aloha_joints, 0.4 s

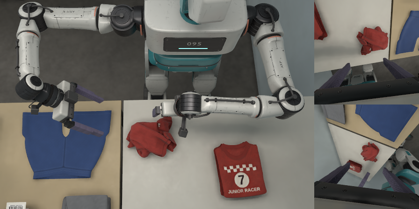R joints 75 95 -60 109 132 -83 -84, 367 -330 279, 14 64 -75, -96 -11 -27, 128. L joints 93 10 -83 100 104 -87 -84, 332 -67 195, -16 -17 -97, 8 -98 15, 128. Torso joints 343. Base. Camera 621 -116 1246, -29 -1 -96, 0 100 -1
[1.632, 0.169, -1.447, 1.750, 1.808, -1.522, -1.474, 1.00, 1.309, 1.654, -1.045, 1.898, 2.307, -1.457, -1.472, 1.00, 0.343, 0.000, 0.000, 0.000]

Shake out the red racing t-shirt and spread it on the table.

[1.728, 0.061, -1.548, 1.743, 1.757, -1.542, -1.571, 1.00, 1.307, 1.656, -1.048, 1.899, 2.307, -1.453, -1.475, 1.00, 0.345, 0.000, 0.000, 0.000]
